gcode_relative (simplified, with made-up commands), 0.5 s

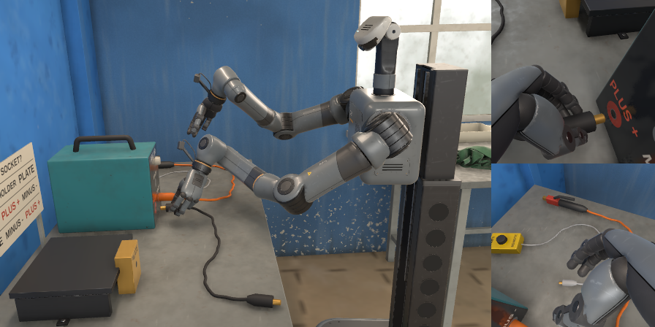R 662 -148 255, 44 39 -81, 24 -92 -31, 54, tips 17 11 124, 27 82 125, 6 82 125, -13 40 66. L 699 58 61, 61 -19 -77, 13 -93 33, 19, tips 17 -29 123, 25 -64 125, 6 -65 124, -14 -43 56. Base. Camera 384 1364 631, 6 -95 -31, -100 -6 -2

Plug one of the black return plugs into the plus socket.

T1 G91 G1 X0.0 Y0.0 Z0.0 A0.0 B0.0 C0.0 S54.3
T2 G91 G1 X23.7 Y3.4 Z1.1 A0.0 B-0.1 C0.5 S4.5
